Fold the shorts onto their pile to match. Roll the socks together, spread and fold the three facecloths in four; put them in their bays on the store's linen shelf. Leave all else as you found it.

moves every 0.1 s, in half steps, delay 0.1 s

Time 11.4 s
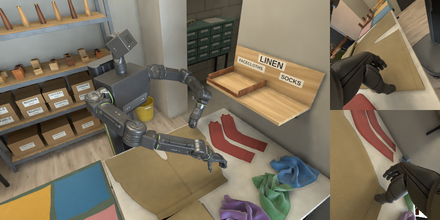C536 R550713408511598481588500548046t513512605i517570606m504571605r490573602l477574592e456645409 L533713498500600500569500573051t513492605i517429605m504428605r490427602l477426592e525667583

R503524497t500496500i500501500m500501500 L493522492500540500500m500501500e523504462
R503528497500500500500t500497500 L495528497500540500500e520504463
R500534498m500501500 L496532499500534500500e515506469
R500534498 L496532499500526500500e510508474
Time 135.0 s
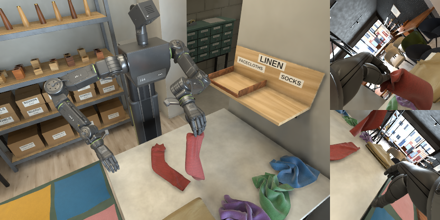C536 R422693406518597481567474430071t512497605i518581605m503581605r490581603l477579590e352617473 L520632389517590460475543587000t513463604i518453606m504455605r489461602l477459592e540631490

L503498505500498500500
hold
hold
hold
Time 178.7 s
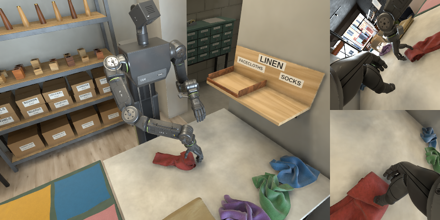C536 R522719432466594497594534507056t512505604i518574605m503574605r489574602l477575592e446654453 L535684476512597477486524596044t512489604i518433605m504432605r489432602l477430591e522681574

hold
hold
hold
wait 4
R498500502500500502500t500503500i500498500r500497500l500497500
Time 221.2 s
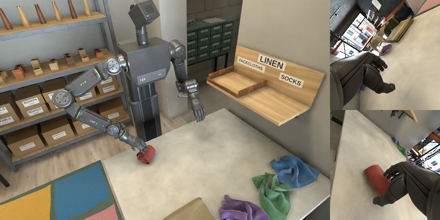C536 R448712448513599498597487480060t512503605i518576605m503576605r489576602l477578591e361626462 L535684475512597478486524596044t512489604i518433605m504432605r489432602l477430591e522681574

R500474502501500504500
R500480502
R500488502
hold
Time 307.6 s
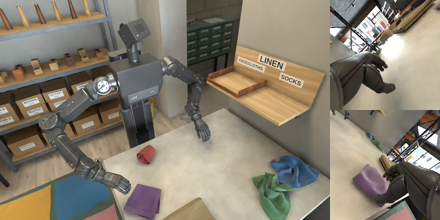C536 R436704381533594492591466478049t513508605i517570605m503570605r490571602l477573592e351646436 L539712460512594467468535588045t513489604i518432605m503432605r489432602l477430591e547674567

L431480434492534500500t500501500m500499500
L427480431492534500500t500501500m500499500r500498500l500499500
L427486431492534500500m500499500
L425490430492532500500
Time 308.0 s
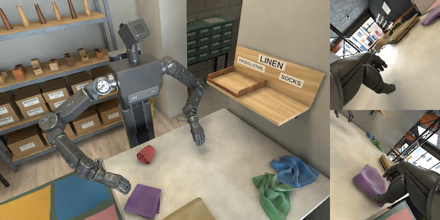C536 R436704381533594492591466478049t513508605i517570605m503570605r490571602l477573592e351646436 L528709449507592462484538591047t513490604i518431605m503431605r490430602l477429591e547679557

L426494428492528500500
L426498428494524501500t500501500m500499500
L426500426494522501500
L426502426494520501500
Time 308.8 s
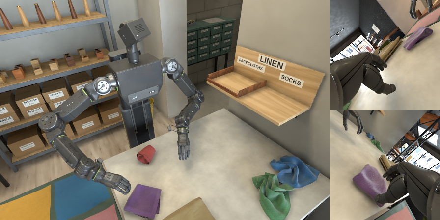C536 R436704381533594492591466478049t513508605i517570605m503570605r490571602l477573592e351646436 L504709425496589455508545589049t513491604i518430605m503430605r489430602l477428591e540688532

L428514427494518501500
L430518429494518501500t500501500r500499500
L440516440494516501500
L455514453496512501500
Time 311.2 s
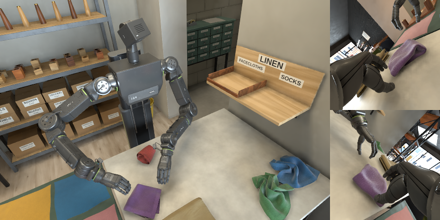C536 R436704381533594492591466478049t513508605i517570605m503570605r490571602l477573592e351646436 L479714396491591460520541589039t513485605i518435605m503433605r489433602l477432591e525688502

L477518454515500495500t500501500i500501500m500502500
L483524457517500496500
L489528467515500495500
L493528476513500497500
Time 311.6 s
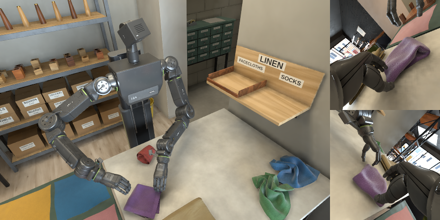C536 R436704381533594492591466478049t513508605i517570605m503570605r490571602l477573592e351646436 L475718388493595469521532593038t513486605i517436605m503435605r489435602l477433591e517683490

L497520487
L499510496
hold
hold
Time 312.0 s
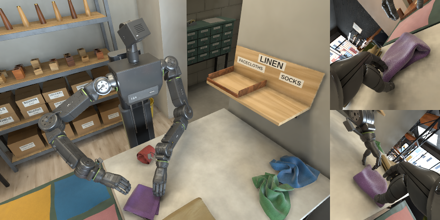C536 R436704381533594492591466478049t513508605i517570605m503570605r490571602l477573592e351645436 L474721386494596472521528593038t512486605i517436605m503435605r489435602l477433591e515681488

hold
R502498502
L502500502i500499500
L502502502
hold
L500502500
L500502500
L500502500
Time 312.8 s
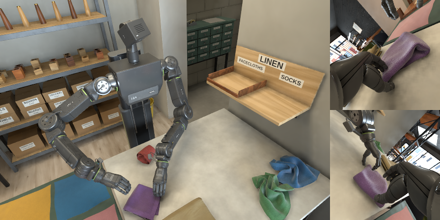C536 R436704381533594492591466478049t513508605i517570605m503570605r490571602l477573592e351646436 L474722386494596472521528593038t512486605i517435605m503435605r489435602l477433591e515681488

hold
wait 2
Lt500498500i500501500m500501500r500504500l500504500
Lt500493500i500503500m500502500r500506500l500506500
Lt501488498i500506499m500503499
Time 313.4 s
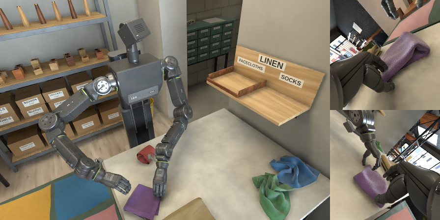C536 R436704381533594492591466478049t513508605i517570605m503570605r490571602l477573592e351646436 L474722386494596473521528594036t513484604i518436605m503436605r489438602l477437591e515681487

Lt501486497i500507499m500504499r500503500l500503500
Lt501492498i500506499m500504499r500503500l500503500
Lt500493498i500506499m500504499r500503500l500503500
L500500502i500505500m500504500r500503500l500503500
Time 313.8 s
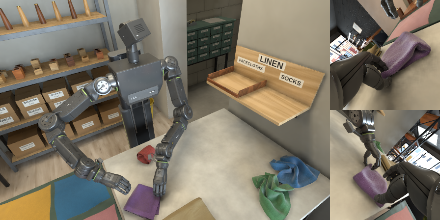C536 R436704381533594492591466478049t513508605i517570605m503570605r490571602l477573592e351646436 L474722386494596472521528593018t514472602i518442604m503441604r489443602l477441591e515681487

Lt500498500r500503500
Lt500502501i500502500r500503500l500503500
Lt500504502r500503500
L502502502t500504502i500501500l500503500
Lt499504501
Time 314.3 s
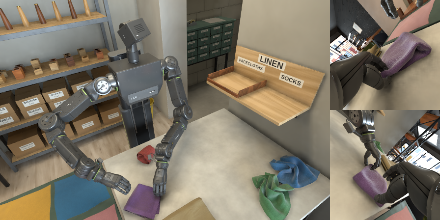C536 R436704381533594492591466478049t513508605i517570605m503570605r490571602l477573592e351646436 L474722386494596472521528593016t513472603i518444605m503443604r489447602l477445591e515681487

Lm500500501r500501500
L502500502l500501500
hold
Lt500501501i500500501
hold
L500502500t500502501r500498500l500497500
L500502500t500498500i500502500m500501500r500499500l500499500
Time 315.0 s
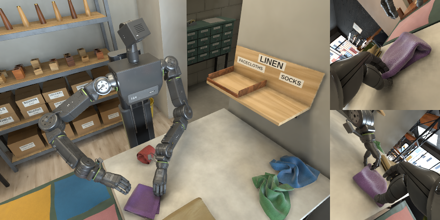C536 R436704381533594492591466478049t513508605i517570605m503570605r490571602l477573592e351646436 L474722386494596472521529593021t512477604i518444606m503443605r489448602l477446591e515681487

L500500500t501493499i500504499m500503500r500502500l500502500
Lt501488497i500506498m500504499
Lt501487496i500508498m500504499r500503500l500503500
L502502502m500504499r500502500l500502500
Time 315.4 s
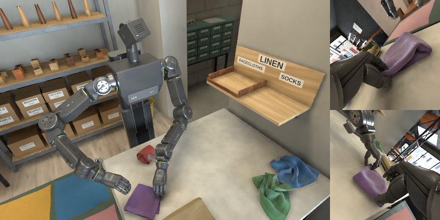C536 R436704381533594492591466478049t513508605i517570605m503570605r490571602l477573592e351646436 L474722385494596472521529593009t513468602i518446605m503446605r489449602l477448591e515681487

hold
Lr500501500
L500502502t501495499i500507498r500501500l500501500
Lm500503499
Lr500501500
L502502502t501495498i499507498m500504499r500501500l500501500
hold
Lt501494498
Li500507498r500501500
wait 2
L502488502l500501500e509494496
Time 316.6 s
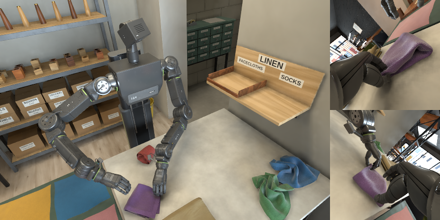C536 R436704381533594492591466478049t513508605i517570605m503570605r490571602l477573592e351646436 L474722385494596472521529593005t513465602i518448605m503448605r489453603l477451591e514681487

L503474505498498502500e522490495
L505454505496498501500e529488496
L507438508491498502500i500507498
L510428508489498502500
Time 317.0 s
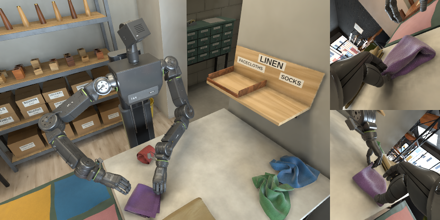C536 R436704381533594492591466478049t513508605i517570605m503570605r490571602l477573592e351646436 L475716385494595470520531593004t513465602i518449605m503448605r489453603l477452591e518680487

L512424511487496503500
L516424512485494503500r500501500
L520424513483490502500t500494498m500503499
L524426513481490502500
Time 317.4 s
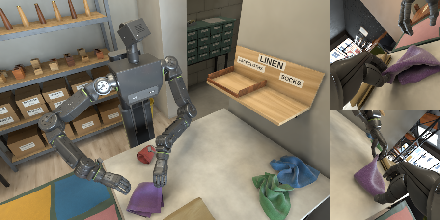C536 R436704381533594492591466478049t513508605i517570605m503570605r490571602l477573592e351646436 L477704387493593463517538591004t514465602i518449605m503448605r489453603l477452591e522681489

L528428514481488504500
L531436517481488504500
L537444520481486502500m501504499
L540452525483484502500
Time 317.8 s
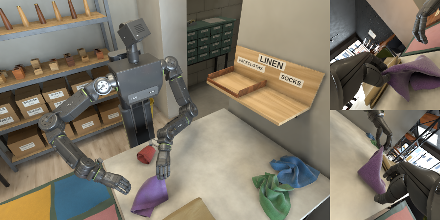C536 R436704381533594492591466478049t513508605i517570605m503570605r490571602l477573592e351646436 L481694388494588453510547587004t513465602i518449605m503448605r489454603l477452591e524683493

L547458531485480501500
L551466538487478501500t501494498l500501500e514518538
L557470541488478499500m500504498
L551478540490480500500
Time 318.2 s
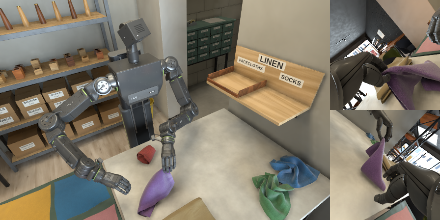C536 R436704381533594493591466478049t513508605i517570605m503570605r490571602l477573592e351646436 L489687393500584446501554584003t513465602i518450605m504448606r489454603l477452591e527686499

L542486532492484500500
L526492522
L514496511
hold
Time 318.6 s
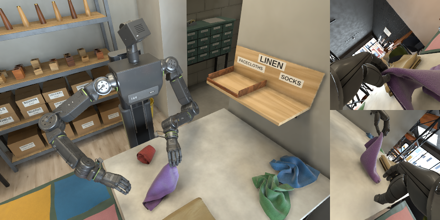C536 R436704381533594492591466478049t513508605i517570605m503570605r490571602l477573592e351646436 L495686397503582443495557582003t513465602i518450605m504448605r489454603l477453591e528687504

hold
hold
hold
hold
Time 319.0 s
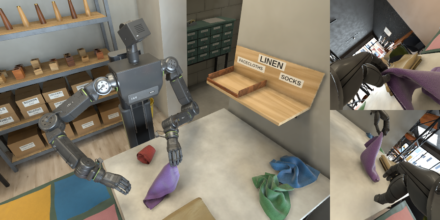C536 R436704381533594492591466478049t513508605i517570605m503570605r490571602l477573592e351646436 L495686397503582443495557582003t513465602i518450605m504448605r489454603l477453591e528687504

hold
hold
hold
hold
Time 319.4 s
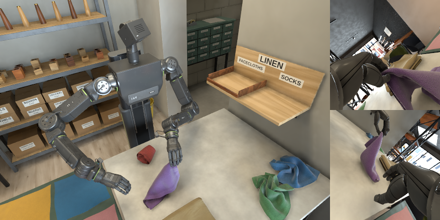C536 R436704381533594492591466478049t513508605i517570605m503570605r490571602l477573592e351646436 L495686397503582443495557582003t513465602i518450605m504448605r489454603l477453591e528687504

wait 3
L500496502
L498482500494500499500
L495466497488500499500
L492444492480500498500
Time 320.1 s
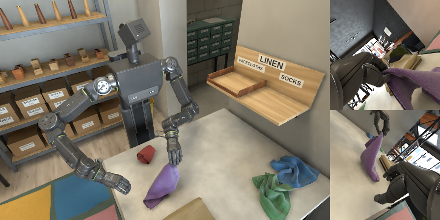C536 R436704381533594492591466478049t513508605i517570605m503570605r490571602l477573592e351646436 L495685397504582442495558581003t513465602i518450605m504448605r489454603l477453591e527687504

L488428489474500498500
L487418485470500497500
L485414484469500499500e487492477
L485414482470500497500
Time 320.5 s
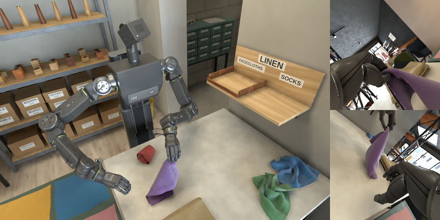C536 R436704381533594492591466478049t513508605i517570605m503570605r490571602l477573592e351646436 L493675395504574433495567574003t513465602i518450605m504448605r489454603l477453591e526687502

L485414482472500498500t501494498
L483414482472500498500
L483416482472500498500
L485428484476500499500
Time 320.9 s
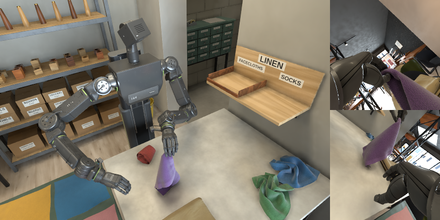C536 R436704381533594492591466478049t513508605i517570605m503570605r490571602l477573592e351646436 L491661391505563423496578563003t513465602i518449605m504448606r489454603l477453591e524686498

L490446488482500500500
L495466495
L498482500494500501500
hold
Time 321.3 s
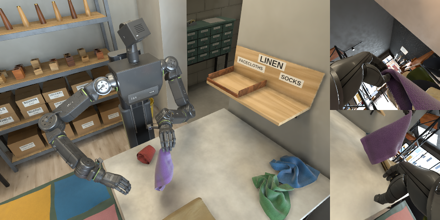C536 R436704381533594492591466478049t513508605i517570605m503570605r490571602l477573592e351646436 L488651388505554416497584554003t513464602i518449605m504448606r489454603l477453591e520684494

hold
hold
hold
hold
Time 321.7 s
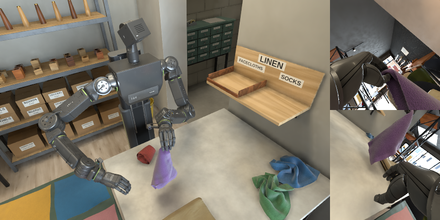C536 R436704381533594492591466478049t513508605i517570605m503570605r490571602l477573592e351646436 L488650388505553416497585553003t513464602i518449605m504448606r489454603l477453591e520685494

hold
hold
hold
hold
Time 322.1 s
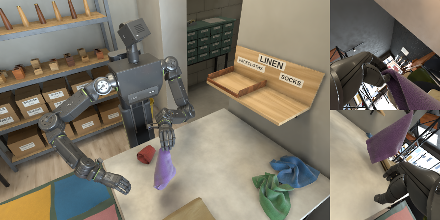C536 R436704381533594492591466478049t513508605i517570605m503570605r490571602l477573592e351646436 L488651388505553416497585553003t513464602i518449605m504448606r489454603l477453591e520685494

hold
hold
hold
hold
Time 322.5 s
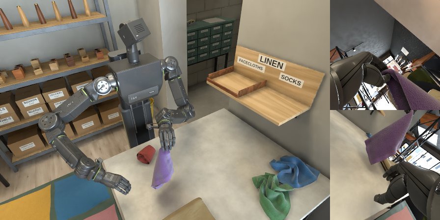C536 R436704381533594492591466478049t513508605i517570605m503570605r490571602l477573592e351646436 L488651388505553416497585553003t513464602i518449605m504448606r489454603l477453591e520685494

hold
hold
hold
hold
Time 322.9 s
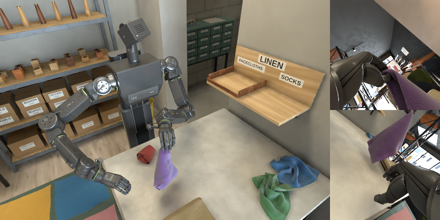C536 R436704381533594492591466478049t513508605i517570605m503570605r490571602l477573592e351646436 L488651388505553416497585553003t513464602i518449605m504448606r489454603l477453591e520685494

hold
hold
hold
hold
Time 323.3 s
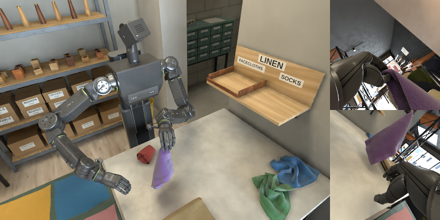C536 R436704381533594492591466478049t513508605i517570605m503570605r490571602l477573592e351646436 L488651388505553416497585553003t513464602i518449605m504448606r489454603l477453591e520685494

hold
hold
hold
hold
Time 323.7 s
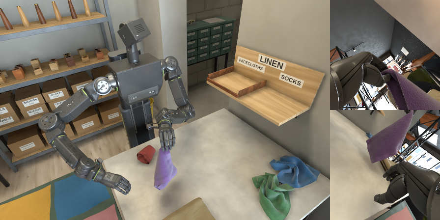C536 R436704381533594492591466478049t513508605i517570605m503570605r490571602l477573592e351646436 L488651388505553416497585553003t513464602i518449605m504448606r489454603l477453591e520685494

hold
hold
hold
hold
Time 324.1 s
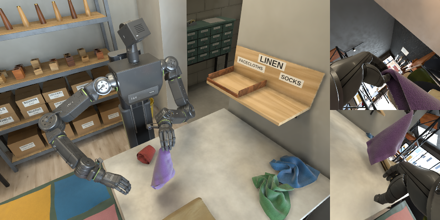C536 R436704381533594492591466478049t513508605i517570605m503570605r490571602l477573592e351646436 L488651388505553416497585553003t513464602i518449605m504448606r489454603l477453591e520685494

hold
hold
hold
hold
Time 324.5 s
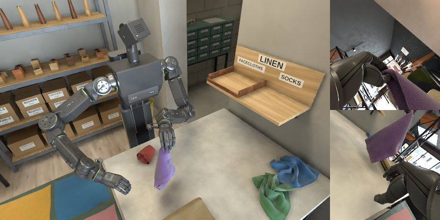C536 R436704381533594492591466478049t513508605i517570605m503570605r490571602l477573592e351646436 L488651388505553416497585553003t513464602i518449605m504448606r489454603l477453591e520685494

hold
hold
hold
hold
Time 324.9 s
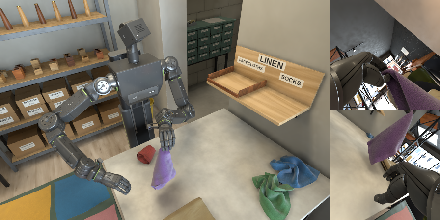C536 R436704381533594492591466478049t513508605i517570605m503570605r490571602l477573592e351646436 L488651388505553416497585553003t513464602i518449605m504448606r489454603l477453591e520685494

hold
hold
hold
hold
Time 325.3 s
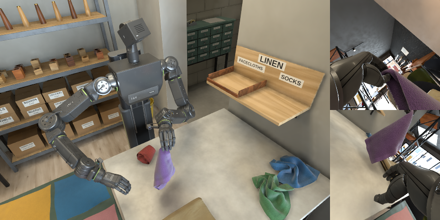C536 R436704381533594492591466478049t513508605i517570605m503570605r490571602l477573592e351646436 L488651388505553416497585553003t513464602i518449605m504448606r489454603l477453591e520685494

hold
hold
hold
hold
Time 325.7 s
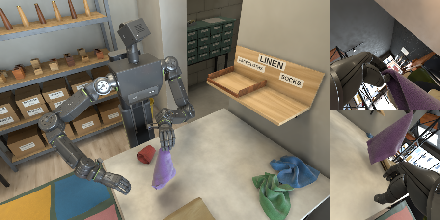C536 R436704381533594492591466478049t513508605i517570605m503570605r490571602l477573592e351646436 L488651388505553416497585553003t513464602i518449605m504448606r489454603l477453591e520685494

hold
hold
hold
hold
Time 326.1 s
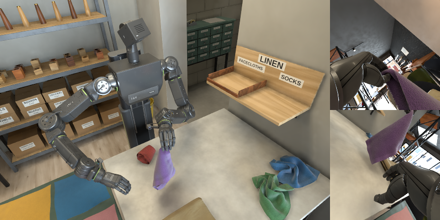C536 R436704381533594492591466478049t513508605i517570605m503570605r490571602l477573592e351646436 L488651388505553416497585553003t513464602i518449605m504448606r489454603l477453591e520685494

hold
hold
hold
hold
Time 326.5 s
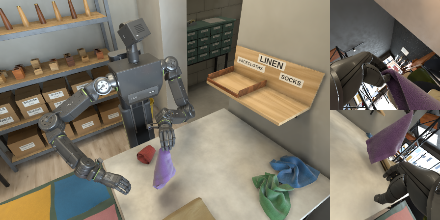C536 R436704381533594492591466478049t513508605i517570605m503570605r490571602l477573592e351646436 L488651388505553416497585553003t513464602i518449605m504448606r489454603l477453591e520685494

hold
hold
hold
hold
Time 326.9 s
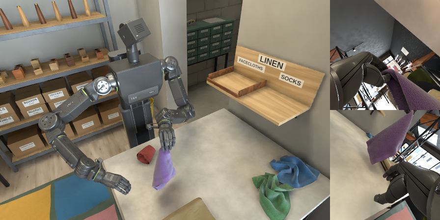C536 R436704381533594492591466478049t513508605i517570605m503570605r490571602l477573592e351646436 L488651388505553416497585553003t513464602i518449605m504448606r489454603l477453591e520685494

hold
hold
hold
hold
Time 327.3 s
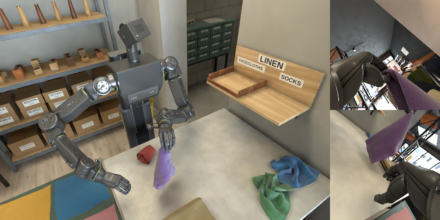C536 R436704381533594492591466478049t513508605i517570605m503570605r490571602l477573592e351646436 L488651388505553416497585553003t513464602i518449605m504448606r489454603l477453591e520685494

hold
hold
hold
hold
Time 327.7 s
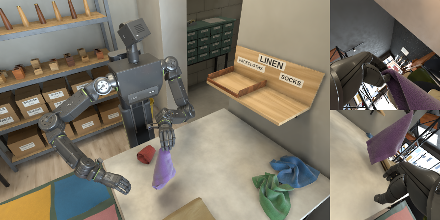C536 R436704381533594492591466478049t513508605i517570605m503570605r490571602l477573592e351646436 L488651388505553416497585553003t513464602i518449605m504448606r489454603l477453591e520685494

R502496509500508502500r500499500l500499500 L497512497502500500500
R503494515500516502500t500502500i500498500m500498500r500498500 L492526492504500501500
R505492524499526504500t500504500m500499500l500498500 L490544490506500499500
R506490528500534502500t500501500m500498500l500499500 L492554490510500500500e493506505
R512490531500532502500t500502500i500498500r500499500 L502558498512498501500e500506510
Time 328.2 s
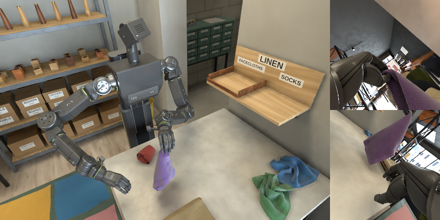C536 R437704382531595490590467471047t513510605i517569605m503569605r490569602l477571592e349643436 L487654387505555417497584555003t513464602i518449605m504448606r489454603l477453591e519685494

R518492531500530500500t500507499i500495500m500497500r500499500l500499500 L515556507514496503500
R524494530502526500500t500502500i500499500m500499500 L529552519516494501500
R527496528502526500500m500499500r500499500 L541548527516492501500
R527496524502526500500t500497500 L550546535516492501500
